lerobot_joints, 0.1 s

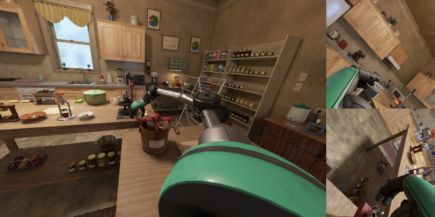R joints -47 107 44 61 132 -55 -79, 545 -583 1067, 27 -26 -93, 70 71 0, 46, tips 15 16 124, 24 77 125, 7 77 125, -10 40 66, -21 39 60. L joints 17 -5 13 135 13 -45 67, 529 255 1245, 83 -54 9, -51 -82 -25, 96, tips 15 12 123, 21 -106 124, 4 -106 125, -13 -107 122, -28 -104 102. Torso joints 282. Base. Head -60 18. Camera 79 -81 1386, 45 -82 -35, -86 -50 7
{"right_j1.pos": -47.0, "right_j2.pos": 107.0, "right_j3.pos": 44.3, "right_j4.pos": 61.0, "right_j5.pos": 131.9, "right_j6.pos": -54.9, "right_j7.pos": -79.2, "right_grip.pos": 48, "right_thumb_x.pos": 14.8, "right_thumb_y.pos": 16.1, "right_thumb_z.pos": 124.5, "right_index_x.pos": 23.7, "right_index_y.pos": 76.9, "right_index_z.pos": 125.1, "right_middle_x.pos": 6.5, "right_middle_y.pos": 77.3, "right_middle_z.pos": 125.2, "right_ring_x.pos": -9.9, "right_ring_y.pos": 39.9, "right_ring_z.pos": 66.0, "right_little_x.pos": -21.3, "right_little_y.pos": 39.0, "right_little_z.pos": 59.8, "left_j1.pos": 17.1, "left_j2.pos": -4.5, "left_j3.pos": 12.9, "left_j4.pos": 134.9, "left_j5.pos": 13.4, "left_j6.pos": -45.0, "left_j7.pos": 66.6, "left_grip.pos": 100, "left_thumb_x.pos": 15.1, "left_thumb_y.pos": 12.0, "left_thumb_z.pos": 123.1, "left_index_x.pos": 21.1, "left_index_y.pos": -105.7, "left_index_z.pos": 124.2, "left_middle_x.pos": 4.0, "left_middle_y.pos": -106.3, "left_middle_z.pos": 125.3, "left_ring_x.pos": -12.5, "left_ring_y.pos": -106.9, "left_ring_z.pos": 121.6, "left_little_x.pos": -28.1, "left_little_y.pos": -104.4, "left_little_z.pos": 102.2, "t1.pos": 282.5, "forward.pos": 0.0, "left.pos": 0.0, "turn_left.pos": 0.0, "pan.pos": -60.1, "tilt.pos": 18.3}

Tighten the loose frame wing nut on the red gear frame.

{"right_j1.pos": -52.7, "right_j2.pos": 108.9, "right_j3.pos": 47.0, "right_j4.pos": 55.1, "right_j5.pos": 140.1, "right_j6.pos": -59.5, "right_j7.pos": -92.1, "right_grip.pos": 47, "right_thumb_x.pos": 15.0, "right_thumb_y.pos": 15.9, "right_thumb_z.pos": 124.5, "right_index_x.pos": 23.5, "right_index_y.pos": 76.4, "right_index_z.pos": 125.3, "right_middle_x.pos": 6.5, "right_middle_y.pos": 76.8, "right_middle_z.pos": 125.2, "right_ring_x.pos": -9.9, "right_ring_y.pos": 39.8, "right_ring_z.pos": 65.8, "right_little_x.pos": -21.0, "right_little_y.pos": 39.0, "right_little_z.pos": 59.9, "left_j1.pos": 17.1, "left_j2.pos": -4.5, "left_j3.pos": 12.9, "left_j4.pos": 134.9, "left_j5.pos": 13.4, "left_j6.pos": -44.9, "left_j7.pos": 66.6, "left_grip.pos": 100, "left_thumb_x.pos": 15.1, "left_thumb_y.pos": 12.0, "left_thumb_z.pos": 123.1, "left_index_x.pos": 21.1, "left_index_y.pos": -105.7, "left_index_z.pos": 124.2, "left_middle_x.pos": 4.0, "left_middle_y.pos": -106.2, "left_middle_z.pos": 125.3, "left_ring_x.pos": -12.5, "left_ring_y.pos": -106.9, "left_ring_z.pos": 121.6, "left_little_x.pos": -28.1, "left_little_y.pos": -104.4, "left_little_z.pos": 102.2, "t1.pos": 282.5, "forward.pos": 0.1, "left.pos": 0.0, "turn_left.pos": 0.0, "pan.pos": -59.9, "tilt.pos": 18.3}
